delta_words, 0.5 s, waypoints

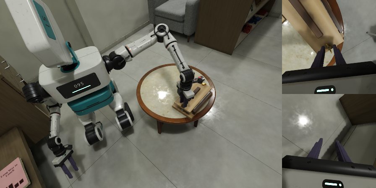R -616 1042 216, 24 82 -52, -15 -50 -85, 50. L 169 842 576, 0 100 0, 32 0 -95, 32. Base. Camera 1364, -11 77 63, 99 14 0

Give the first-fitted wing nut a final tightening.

L right 22 up 33 away 15 ccw 1 close 3 B500500500
